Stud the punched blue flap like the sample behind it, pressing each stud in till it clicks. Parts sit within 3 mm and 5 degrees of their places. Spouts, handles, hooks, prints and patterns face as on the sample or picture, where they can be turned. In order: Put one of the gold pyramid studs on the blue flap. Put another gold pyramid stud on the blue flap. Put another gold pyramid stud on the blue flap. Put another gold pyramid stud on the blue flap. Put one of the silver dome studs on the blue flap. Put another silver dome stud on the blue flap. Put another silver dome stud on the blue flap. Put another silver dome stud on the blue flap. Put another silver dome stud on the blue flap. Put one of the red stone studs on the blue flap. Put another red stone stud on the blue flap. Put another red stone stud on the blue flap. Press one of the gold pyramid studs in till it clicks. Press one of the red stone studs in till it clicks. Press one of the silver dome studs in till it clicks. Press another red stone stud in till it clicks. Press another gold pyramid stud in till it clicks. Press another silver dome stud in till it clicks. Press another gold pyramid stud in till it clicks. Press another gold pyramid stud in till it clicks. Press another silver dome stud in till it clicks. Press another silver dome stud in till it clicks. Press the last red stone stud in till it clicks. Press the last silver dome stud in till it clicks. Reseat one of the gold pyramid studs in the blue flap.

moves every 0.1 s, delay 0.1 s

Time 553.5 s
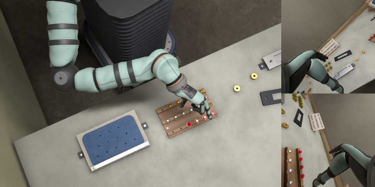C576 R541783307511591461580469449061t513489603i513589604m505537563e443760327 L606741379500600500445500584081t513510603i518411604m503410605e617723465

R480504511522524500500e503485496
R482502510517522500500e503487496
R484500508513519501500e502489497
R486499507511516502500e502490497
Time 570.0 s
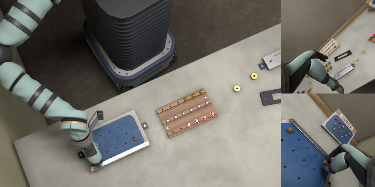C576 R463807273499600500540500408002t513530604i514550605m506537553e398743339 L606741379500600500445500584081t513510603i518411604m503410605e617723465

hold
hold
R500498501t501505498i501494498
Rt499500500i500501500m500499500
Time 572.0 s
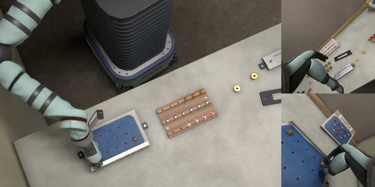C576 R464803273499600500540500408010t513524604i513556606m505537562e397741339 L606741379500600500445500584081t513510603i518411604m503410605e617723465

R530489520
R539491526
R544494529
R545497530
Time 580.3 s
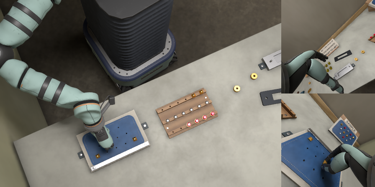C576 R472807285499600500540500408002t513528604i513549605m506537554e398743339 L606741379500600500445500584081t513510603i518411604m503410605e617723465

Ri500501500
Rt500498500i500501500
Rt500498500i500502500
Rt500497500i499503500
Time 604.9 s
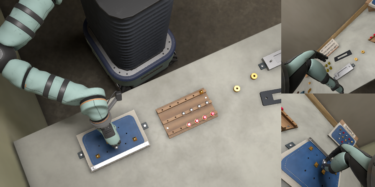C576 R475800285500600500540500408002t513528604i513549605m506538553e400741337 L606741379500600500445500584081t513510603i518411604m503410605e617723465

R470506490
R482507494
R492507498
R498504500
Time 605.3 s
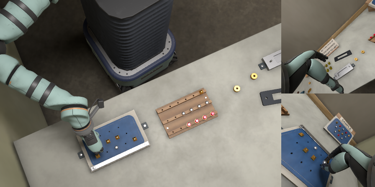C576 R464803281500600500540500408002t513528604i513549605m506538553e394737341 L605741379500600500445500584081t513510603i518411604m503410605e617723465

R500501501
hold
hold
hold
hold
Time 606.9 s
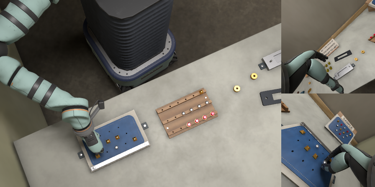C576 R464806281500600500540500408002t513528604i513549605m506538553e395739341 L606741379500600500445500584081t513510603i518411604m503410605e617723465

hold
Rt503511496
hold
hold
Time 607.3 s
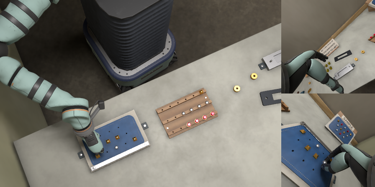C576 R464807281500600500540500408002t513528604i513549605m506538553e395740341 L606741379500600500445500584081t513510603i518411604m503410605e617723465

Rt501506499i501495499
Rt499500500i500499500
Rt499499500i500501500
Rt499498500i500501500
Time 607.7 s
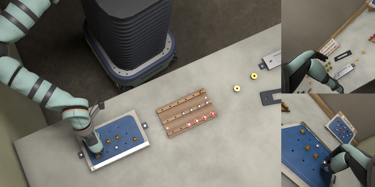C576 R464807281500600500540500408004t514527605i513550606m506538553e395740341 L606741379500600500445500584081t513510603i518411604m503410605e617723465

Rt500498500i500502500
R499498501t500498500i500503500
Rt500497500i500504500
Rm500499504
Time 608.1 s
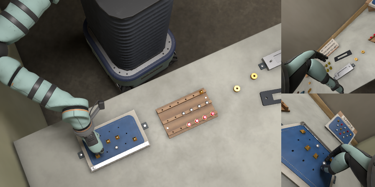C576 R464807281500600500540500408008t513525605i513553606m506538553e395740341 L606741379500600500445500584081t513510603i518411604m503410605e617723465

Rm500499503
Rm500498504
Rm500500505
hold
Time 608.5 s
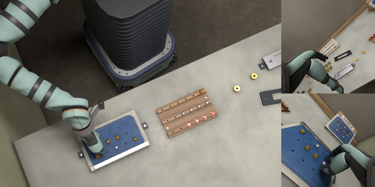C576 R464807281500600500540500408010t513523605i513555606m506536557e395739341 L606741379500600500445500584081t513510603i518411604m503410605e617723465

Rm500501504
hold
R500497501
R500496501
R501493501
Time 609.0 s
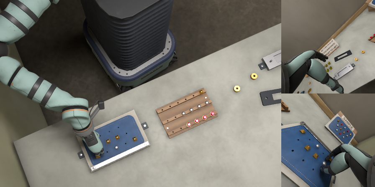C576 R464806281500600500540500408010t513523605i513555606m506537562e395739341 L606741379500600500445500584081t513510603i518411604m503410605e617723465

R502488501
R508486504
R520486509
R533489514
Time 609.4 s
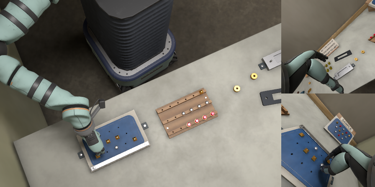C576 R466803282500600500540500408010t513523605i513555606m506537562e395738341 L606741379500600500445500584081t513510603i518411604m503410605e617723465

R543492517
R549495519
R550496520
R549497520
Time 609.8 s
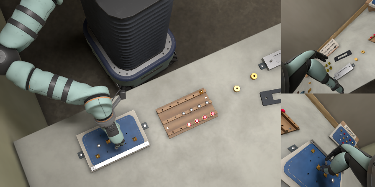C576 R483799289500600500540500408010t513523605i513555606m506537562e404744335 L606741379500600500445500584081t513510603i518411604m503410605e617723465

R549498520
R550499520
R550499520e546512489
R549499520
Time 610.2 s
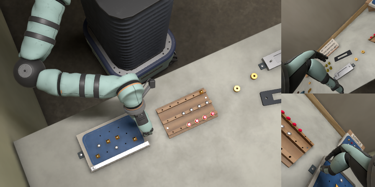C576 R505799297499600500540500408010t513523605i513555606m506537562e422753328 L606741379500600500445500584081t513510603i518411604m503410605e617723465

R549500520
R545502518
R537504515
R527505511
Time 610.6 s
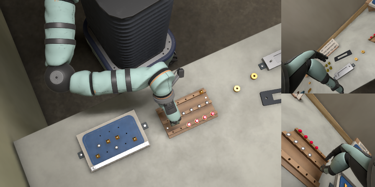C576 R527800306499600500540500408010t513523605i513555606m506537562e442757326 L606742379500600500445500584081t513510603i518411604m503410605e617723465

R516506507
R507505504
R502502502
R499500501
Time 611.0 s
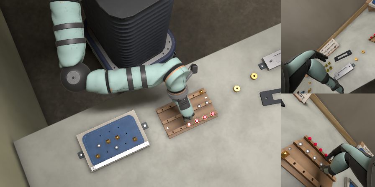C576 R536803309499600500540500408010t513523605i513555606m506537562e451760328 L606742379500600500445500584081t513510603i518411604m503410605e617723465

hold
R499499500
hold
hold
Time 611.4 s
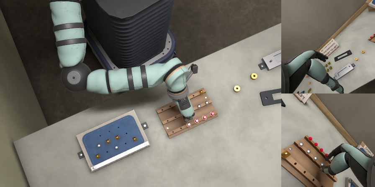C576 R536804309500600500540500408010t513523605i513555606m506537562e451760328 L606741379500600500445500584081t513510603i518411604m503410605e617723465

hold
hold
R497498500
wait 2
R499499501
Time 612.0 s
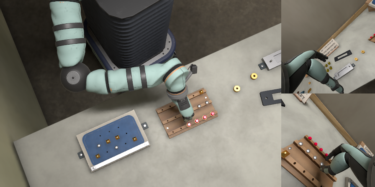C576 R535804309500600500540500408010t513523605i513555606m506537562e451760328 L606741379500600500445500584081t513510603i518411604m503410605e617723465

hold
R499499501
R499503501
R499506501
R499507500
R499506500t500503500i500495500
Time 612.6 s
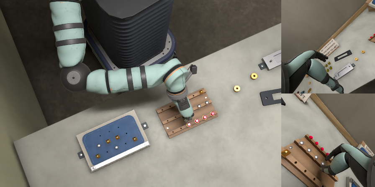C576 R536805309500600500540500408010t513523605i513555606m506537562e451761328 L606741379500600500445500584081t513510603i518411604m503410605e617723465

R499504501t500505500i500493500
Rt499505500i500493500
R499499501t500505500i501492500
Rt500502500i501496499
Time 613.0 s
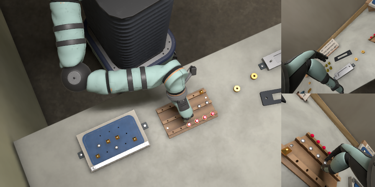C576 R536808309500600500540500408005t513526605i513550606m506537562e451762329 L606741379500600500445500584081t513510603i518411604m503410605e617723465

Rt501506498i502492497m500500499
Rt501510496i502488495m500500497
R499494501t501511496i502487495
R497488500m500500497
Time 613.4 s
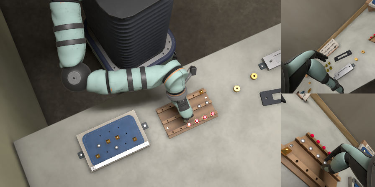C576 R536808309500600500540500408003t513527605i514549606m506537561e451762329 L606742379500600500445500584081t513510603i518411604m503410605e617723465

R491483498m500500497
R482481495
R470485491m500500497
R460490487
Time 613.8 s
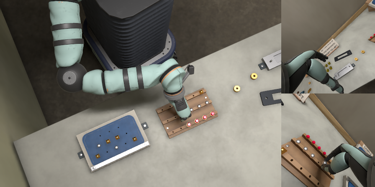C576 R532802308500600500540500408003t513528604i514548606m506537557e447759327 L606741379500600500445500584081t513510603i518411604m503410605e617723465

R456494486e459488500
R455496486t502511497m500500498
R455498486
R456499486
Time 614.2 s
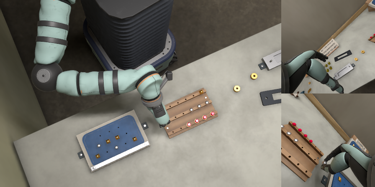C576 R514799301500600500540500408003t513528604i514548606m506537555e429754327 L606741379500600500445500584081t513510603i518411604m503410605e617723465

R456501486m500501499
R457502487
R464504489
R473507491
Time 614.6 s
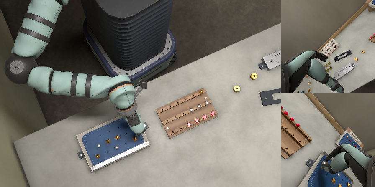C576 R495800295500600500540500408003t513527604i514548606m506538553e412749332 L606741379500600500445500584081t513510603i518411604m503410605e617723465

R484508495
R493507499
R498504500
hold
